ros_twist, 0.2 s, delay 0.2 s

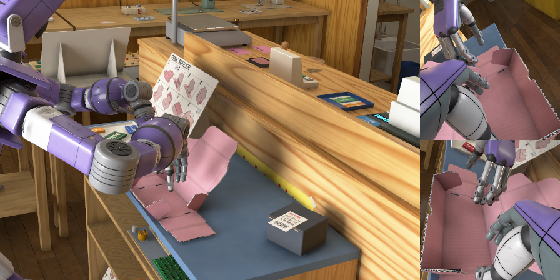R 471 -167 910, -2 -3 -100, 50 87 -3, 46, tips 15 19 124, 21 79 125, 4 80 125, -12 78 121. L 466 3 899, -4 -2 -100, -14 99 -2, 96, tips 15 11 123, 21 -105 125, 4 -104 126, -13 -106 122. Base. Camera -124 -1613 1670, 41 83 -37, 90 -43 3

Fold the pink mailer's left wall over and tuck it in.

right_twist: {linear: {x: -0.057, y: 0.063, z: -0.013}, angular: {x: 0.03, y: 0.00, z: -0.73}}
right_gripper: {position: 0.030}
right_thumb: {thumb_x: 0.000, thumb_y: 0.018, thumb_z: -0.002}
right_index: {index_x: 0.000, index_y: -0.014, index_z: -0.002}
right_middle: {middle_x: 0.000, middle_y: -0.011, middle_z: -0.002}
right_ring: {ring_x: 0.000, ring_y: -0.006, ring_z: 0.000}
left_twist: {linear: {x: -0.079, y: 0.180, z: 0.022}, angular: {x: -0.07, y: -0.12, z: 0.14}}
left_gripper: {position: 0.096}
left_thumb: {thumb_x: 0.000, thumb_y: 0.000, thumb_z: 0.000}
left_index: {index_x: 0.000, index_y: 0.000, index_z: 0.000}
left_middle: {middle_x: 0.000, middle_y: 0.000, middle_z: 0.000}
left_ring: {ring_x: 0.000, ring_y: 0.000, ring_z: 0.000}
cmd_vel: {linear: {x: 0.000, y: 0.000}, angular: {z: 0.00}}
